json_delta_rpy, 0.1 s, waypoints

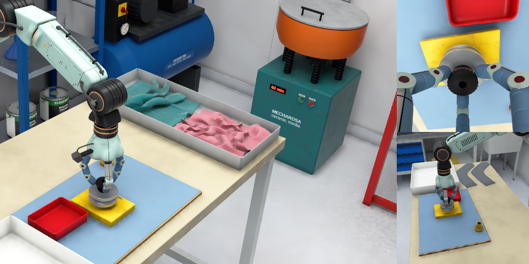R 582 -121 96, 1 0 -100, -66 75 0, 38, tips 0 -27 146, 24 13 146, -23 13 146. Camera 1240 -1306 1078, -29 81 -51, 91 39 11

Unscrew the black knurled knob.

{"arm": {"position": {"x": -0.7, "y": -0.3, "z": 0.5}, "rotation": {"roll": -0.3, "pitch": 0.4, "yaw": -28.5}, "grip": 0.41, "thumb": {"thumb_x": 0.0, "thumb_y": -10.1, "thumb_z": 0.2}, "index": {"index_x": 9.0, "index_y": 7.0, "index_z": 0.0}, "middle": {"middle_x": -9.9, "middle_y": 5.7, "middle_z": 0.2}}}
